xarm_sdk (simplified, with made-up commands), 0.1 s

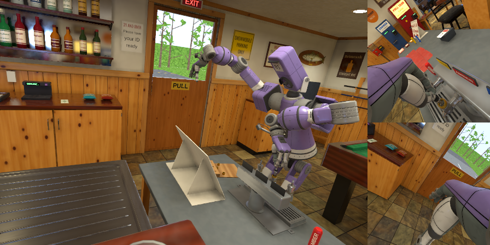R 523 -452 547, 4 -13 -99, -12 -99 13, 96, tips 15 -12 123, 21 106 124, 4 106 125, -12 107 122. L 409 250 235, 1 11 -99, -30 -95 -11, 0, tips 18 -42 123, 23 -50 124, 6 -54 125, -10 -43 56. Base. Camera 1264 805 670, -47 -83 -30, -88 45 12
right.set_servo_cartesian([522.7, -451.9, 546.6, 172.8, -3.2, -6.3])
right.set_gripper_position(850)
right.move_thumb(15.0, -12.1, 123.1)
right.move_index(21.1, 105.7, 124.2)
right.move_middle(4.0, 106.4, 125.3)
right.move_ring(-12.5, 106.7, 121.6)
left.set_servo_cartesian([408.6, 250.0, 235.1, -173.8, 1.1, -17.5])
left.set_gripper_position(0)
left.move_thumb(17.9, -41.9, 122.8)
left.move_index(22.9, -50.0, 124.4)
left.move_middle(5.8, -54.1, 124.7)
left.move_ring(-9.9, -42.8, 55.9)
base.move(0.0, 0.0, 0.0)

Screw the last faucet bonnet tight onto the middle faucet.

right.set_servo_cartesian([522.6, -451.9, 546.8, 172.8, -3.2, -6.4])
left.set_servo_cartesian([408.6, 250.0, 228.1, -173.8, 1.1, -17.5])
left.move_thumb(17.2, -50.3, 119.7)
left.move_index(21.8, -45.9, 122.9)
left.move_middle(5.6, -48.9, 122.2)
left.move_ring(-9.9, -42.8, 55.8)
base.move(-0.2, -0.2, 0.0)
